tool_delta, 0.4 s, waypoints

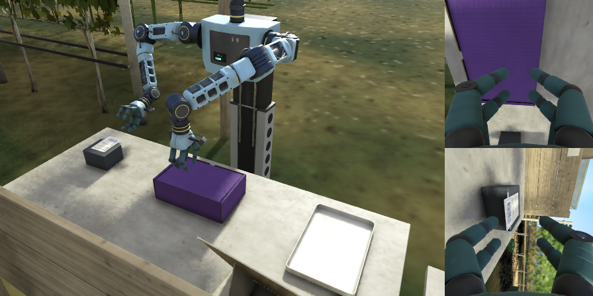R -458 735 1391, -45 24 -86, -11 -97 -21, 56, tips 18 -36 131, 19 36 131, -19 36 131, -19 -36 131. L -135 676 979, 3 100 6, -48 7 -87, 28, tips 19 23 131, 19 -22 131, -19 -21 131, -19 22 131. Base. Camera 856, -1 53 85, 100 1 0

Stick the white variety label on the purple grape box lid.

R497484526497501499490t500505500i500495500m500495500r500505500 L499500500500500500500t500501500i500500500m500500500r500500500 B500500500
